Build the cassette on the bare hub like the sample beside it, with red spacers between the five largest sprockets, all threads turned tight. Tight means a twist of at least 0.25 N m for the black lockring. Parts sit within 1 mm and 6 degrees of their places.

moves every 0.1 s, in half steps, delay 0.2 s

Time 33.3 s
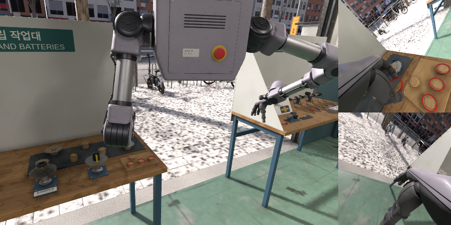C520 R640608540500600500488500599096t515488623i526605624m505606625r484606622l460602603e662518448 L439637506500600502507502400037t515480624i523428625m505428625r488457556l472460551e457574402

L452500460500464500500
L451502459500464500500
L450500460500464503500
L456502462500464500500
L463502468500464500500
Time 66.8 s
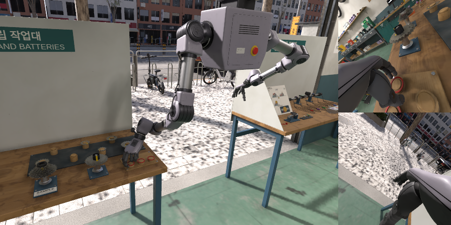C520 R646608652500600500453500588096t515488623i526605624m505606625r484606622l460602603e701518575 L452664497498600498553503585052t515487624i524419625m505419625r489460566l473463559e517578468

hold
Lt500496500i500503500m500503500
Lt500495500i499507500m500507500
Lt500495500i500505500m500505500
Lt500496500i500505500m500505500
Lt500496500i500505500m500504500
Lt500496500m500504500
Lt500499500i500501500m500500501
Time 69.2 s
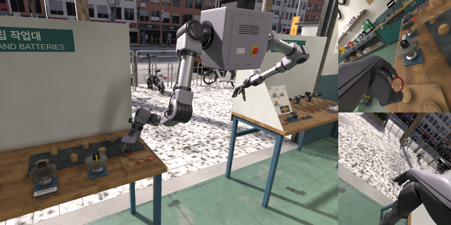C520 R646608652500600500453500588096t515488623i526605624m505606625r484606622l460602603e701518575 L446644495498600498556503583037t515480624i523427625m505428625r488458556l473461552e512573456

L413468471500528500500
L408486467500532500500
L411496467500534500500
L422498472501534502500
L432504477501532502500
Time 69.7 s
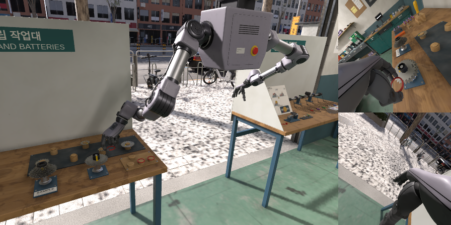C520 R646608652500600500453500588096t515488623i526605624m505606625r484606622l460602603e701518575 L424636487498600498575502566037t515480624i523427625m505428625r488457556l472460551e492559444

L441512478500530500500
L460520484500522500500
L480526492501512502500
L494524499
L500514500
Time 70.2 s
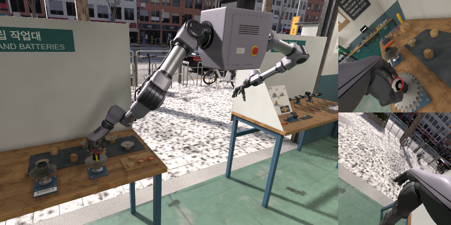C520 R646608652500600500453500588096t515488623i526605624m505606625r484606622l460602603e701518575 L410640482498600499588502547037t515480624i523427625m505428625r488457556l472460551e486555442

hold
hold
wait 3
L500502500
L500504500
L500504500
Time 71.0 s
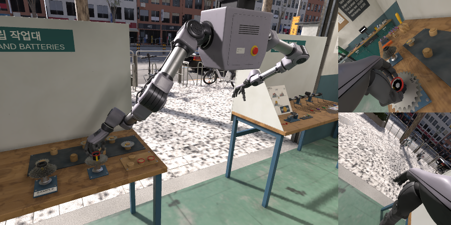C520 R646608652500600500453500588096t515488623i526605624m505606625r484606622l460602603e701518575 L410642482498600499588503547037t515480624i523427625m505428625r488457556l472460551e487556444

hold
hold
L500502500
hold
hold
hold
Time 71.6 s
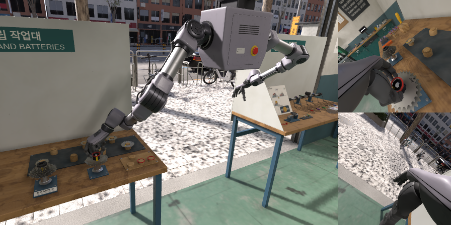C520 R646608652500600500453500588096t515488623i526605624m505606625r484606622l460602603e701518575 L410643482498600499588502547037t515480624i523427625m505428625r488457556l472460551e487557444

L500502500
hold
L500502500
hold
hold
hold
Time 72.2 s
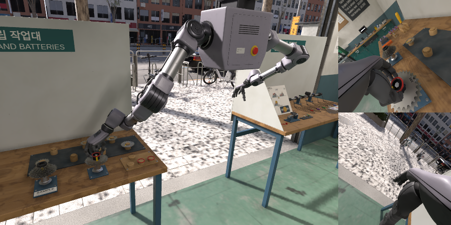C520 R646608652500600500453500588096t515488623i526605624m505606625r484606622l460602603e701518575 L410643482498600499588503547037t515480624i523427625m505428625r488457556l472460551e487557444

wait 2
L500508500
L500514500
L500516500
L500514500
L500510500
Lt500493499i500503500m500503499
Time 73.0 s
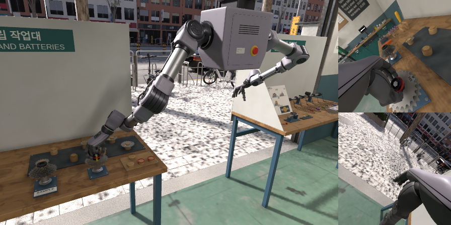C520 R646608652500600500453500588096t515488623i526605624m505606625r484606622l460602603e701518575 L410646482498600499588502547037t515480624i523427625m505428625r488457556l472460551e489560447

Lt500498500i500501500m500501500
Lt500501500i500499500m500499500
hold
Lt500501500i500499500m500499500
Lt500501500i500499500m500499500
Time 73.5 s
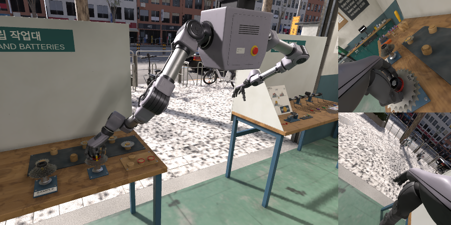C520 R646608652500600500453500588096t515488623i526605624m505606625r484606622l460602603e701518575 L410647482498600499588502547039t515481624i523426625m505427625r488457556l472460551e489560447

Lt500503500i500497500m500497500
Lt500505500i500495500m500494500r500501503l500501502
Lt500504500r500502506l500501504
Lt500502500r500503507l500502506
Lr500501506l500501505
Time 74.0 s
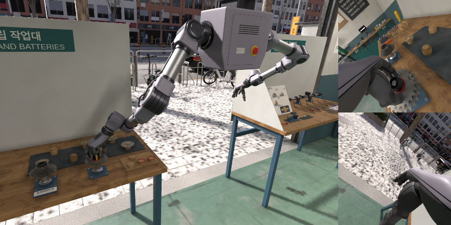C520 R646608652500600500453500588096t515488623i526605624m505606625r484606622l460602603e701518575 L410647482498600499588502547049t515486624i523422625m505422625r488459558l473461553e489560447

Li500499500r500500504l500501504
Lr500500503
Ll500500502
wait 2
L500476500t500503500i500497500m500496500
L502454503500502500500t500507500i501493500m500493500
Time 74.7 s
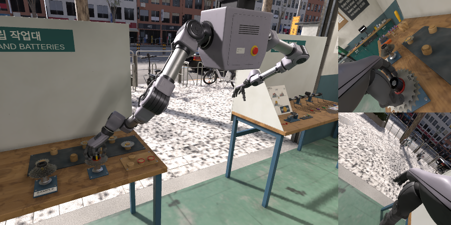C520 R646608652500600500453500588096t515488623i526605624m505606625r484606622l460602603e701518575 L410647482498600499588502547050t515486624i523420625m505420625r489460566l473462560e489560447

L511450526500510500500t500510500i501490500m500490500
L525462556499518498500t500511500i501489500m500489500
L537476584499526498500t500511500i501489500m500489500
L544492597500532500500t500512500i501489500m500489500
L546500600502530499500t500510500i501493500m500491500
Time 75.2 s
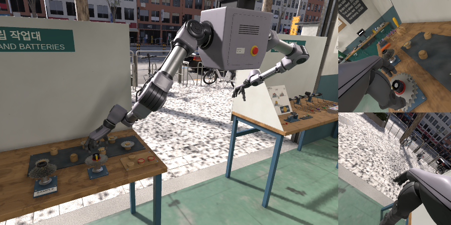C520 R646608652500600500453500588096t515488623i526605624m505606625r484606622l460602603e701518575 L414636490498600499592503539073t515497624i525409626m505409625r489460566l473462560e488557443

L547502604502526499500i500495500
L543500602500524500500
L544502601499524498500
L544504601500524497500
L544508601502524499500
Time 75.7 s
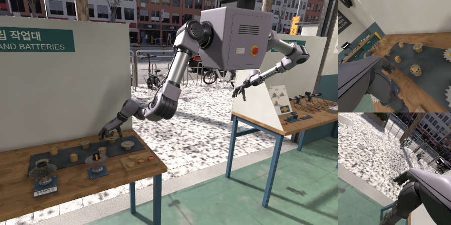C520 R646608652500600500453500588096t515488623i526605624m505606625r484606622l460602603e701518575 L426636517498600499599502514095t515509624i526398625m505398625r489460566l473462560e501572458

L541530593500522500500
L536554580500518500500
L528566561502512499500
L519566538502508499500
L508556519
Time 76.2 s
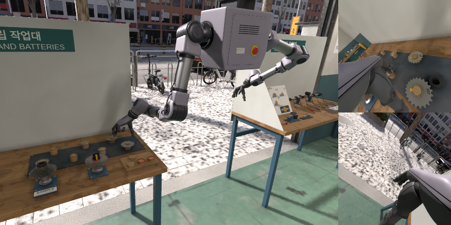C520 R646608652500600500453500588096t515488623i526605624m505606625r484606622l460602603e701518575 L437644542499600499600501494095t515509624i526398626m505398625r489460566l473462560e513580479

L505544507
L500524500
hold
hold
hold
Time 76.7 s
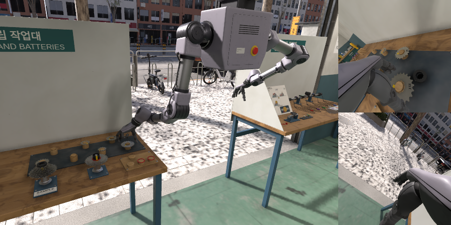C520 R646608652500600500453500588096t515488623i526605624m505606625r484606622l460602603e701518575 L439656546499600500600501492095t515509624i526398626m505398625r489460566l473462560e514581484

hold
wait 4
L498504501
L498510501
L500516500
L500518500
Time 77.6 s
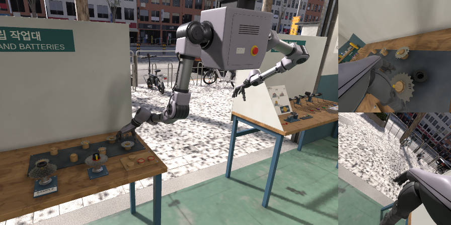C520 R646608652500600500453500588096t515488623i526605624m505606625r484606622l460602603e701518575 L439656546499600500600501492095t515509624i526398626m505398625r489460566l473462560e514581485

L500516500
L500514500
hold
L500504500
hold
